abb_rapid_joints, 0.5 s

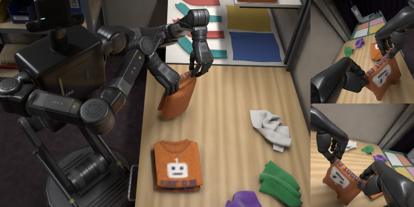R joints 97 -21 -75 90 54 -98 99, 334 270 1025, -5 21 -98, 99 16 -1, 3, tips 12 34 124, 21 51 126, 4 53 128, -13 48 122, -28 49 109. L joints 11 65 34 118 95 -100 7, 344 391 1027, -10 -20 -98, -93 37 2, 1, tips 20 -34 124, 21 -51 126, 3 -48 126, -13 -47 122, -27 -49 109. Torso joints 248. Base. Camera 987 -480 2009, -48 48 -74, 71 70 0
T_ROB_R: MoveAbsJ [96.9,-21.3,-75.4,89.7,53.7,-98.4,98.7], vmax, fine, tool0;
T_ROB_R: g_MoveTo 2.9;
T_ROB_R: Set_thumb [12.4,34.3,124.4];
T_ROB_R: Set_index [21.3,51.4,126.0];
T_ROB_R: Set_middle [3.6,52.9,127.9];
T_ROB_R: Set_ring [-13.1,48.4,122.5];
T_ROB_R: Set_little [-28.0,48.8,109.1];
T_ROB_L: MoveAbsJ [10.7,65.4,34.1,117.9,94.8,-99.6,7.0], vmax, fine, tool0;
T_ROB_L: g_MoveTo 1.1;
T_ROB_L: Set_thumb [19.7,-33.7,124.4];
T_ROB_L: Set_index [21.5,-51.3,126.0];
T_ROB_L: Set_middle [3.0,-48.2,125.6];
T_ROB_L: Set_ring [-12.6,-47.2,121.5];
T_ROB_L: Set_little [-27.2,-49.3,109.4];
Set_torso [248.2];
Set_base [0.0,0.0,0.0];

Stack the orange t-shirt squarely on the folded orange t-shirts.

T_ROB_R: MoveAbsJ [103.9,-20.1,-80.4,92.2,60.7,-100.8,114.5], vmax, fine, tool0;
T_ROB_R: g_MoveTo 0.0;
T_ROB_R: Set_thumb [21.2,80.7,97.6];
T_ROB_R: Set_index [18.2,23.9,111.1];
T_ROB_R: Set_middle [5.5,33.8,117.0];
T_ROB_R: Set_ring [-12.6,46.6,121.7];
T_ROB_R: Set_little [-27.9,48.8,109.1];
T_ROB_L: MoveAbsJ [19.8,72.7,15.6,113.4,102.3,-90.4,-1.8], vmax, fine, tool0;
T_ROB_L: g_MoveTo 0.4;
T_ROB_L: Set_thumb [22.2,-78.9,98.3];
T_ROB_L: Set_index [18.2,-23.5,110.9];
T_ROB_L: Set_middle [5.6,-34.7,117.6];
T_ROB_L: Set_ring [-12.5,-47.1,121.5];
T_ROB_L: Set_little [-27.1,-49.2,109.4];
Set_base [0.1,0.0,0.0];
